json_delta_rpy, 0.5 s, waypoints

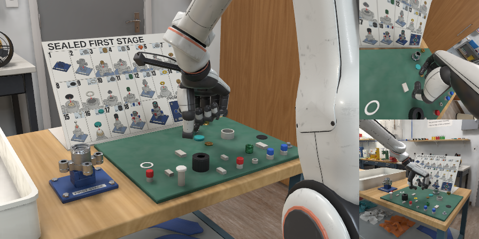R 608 -242 54, 0 1 -100, 57 -82 -1, 13, tips 24 42 155, 24 91 157, 9 61 105, -14 57 94, -30 56 84. Base. Camera -97 340 406, 75 -57 -32, -61 -79 0

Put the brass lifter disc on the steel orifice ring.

{"arm": {"position": {"x": -0.5, "y": -67.7, "z": -28.6}, "rotation": {"roll": -1.0, "pitch": -0.3, "yaw": 1.0}, "thumb": {"thumb_x": 0.1, "thumb_y": -0.1, "thumb_z": 0.0}, "index": {"index_x": -0.2, "index_y": -0.3, "index_z": -0.4}, "middle": {"middle_x": 0.2, "middle_y": 0.5, "middle_z": -0.8}, "ring": {"ring_x": -0.1, "ring_y": 0.0, "ring_z": -0.6}, "little": {"little_x": -0.1, "little_y": 0.7, "little_z": -0.8}}, "base": {"forward": 0.2, "left": 0.2, "turn_left": 0.0}}
